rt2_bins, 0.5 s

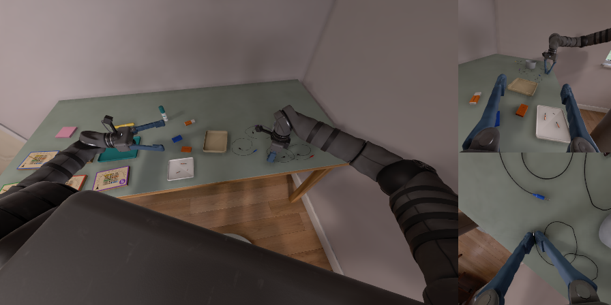R 536 -56 15, 0 0 -100, 100 -9 0, 4. L 418 415 159, 49 -87 -7, -87 -49 -2, 124. Camera 90 21 636, 55 17 -82, 29 -96 0

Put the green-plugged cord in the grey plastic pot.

0 134 120 207 150 111 112 255 128 128 128 128 128 128 0
